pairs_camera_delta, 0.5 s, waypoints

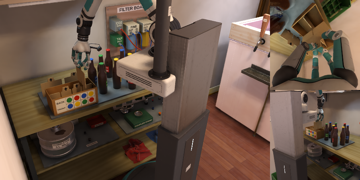R -316 -143 1441, -17 90 40, -82 9 -56, 2, tips 0 -1 143, 41 -13 147, 6 12 146, -6 12 146, -41 -13 147. Base. Camera 888, 1 -85 -52

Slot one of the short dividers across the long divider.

position x=+0 y=+47 z=+28 grip=-2 thumb thumb_x=+0 thumb_y=+16 thumb_z=-13 index index_x=+0 index_y=+0 index_z=+0 middle middle_x=-8 middle_y=-14 middle_z=-10 ring ring_x=+8 ring_y=-13 ring_z=-9 little little_x=+0 little_y=+0 little_z=+0 | base forward=+0 left=+0 turn_left=+0.0
